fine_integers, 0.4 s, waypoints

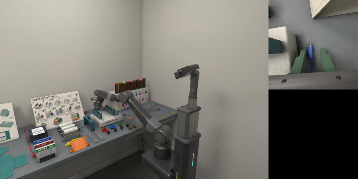R 782 249 31, 3 45 -89, 100 -6 0, 31. Base. Camera -720 867 732, 77 -58 -27, -60 -80 -1
78186,24869,3097,-20188,-19087,-4860,3061,0,0,0

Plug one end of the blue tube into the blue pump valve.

78169,25073,1425,-20210,-19081,-4870,24,4,-9,6
